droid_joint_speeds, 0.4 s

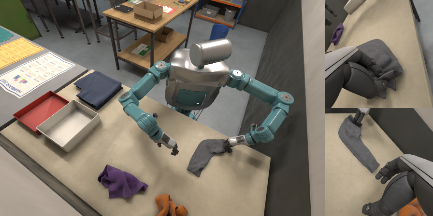R joints 91 36 -51 84 92 -86 -28, 601 -158 931, 0 0 -100, 32 95 0, 60, tips 15 9 125, 21 84 126, 4 84 125. L joints 101 66 -92 107 115 -58 -51, 492 238 814, 0 0 -100, -12 99 0, 0, tips 17 -42 122, 22 -56 124, 5 -54 123. Torso joints 155. Base. Camera 928 -207 1684, -62 0 -79, -9 99 7

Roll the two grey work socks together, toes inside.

[0.00, 0.00, 0.00, 0.00, 0.00, 0.00, 0.00, 0.37, 0.000, 0.000, 0.000, 0.000, 0.000, 0.000, 0.000, 0.000, 0.000, 0.00, -0.02, 0.00, 0.00, -0.01, 0.01, 0.02, 1.00, 0.000, -0.003, -0.001, 0.001, 0.007, -0.003, 0.000, 0.006, 0.000, 0.000, 0.000, 0.000, 0.000]
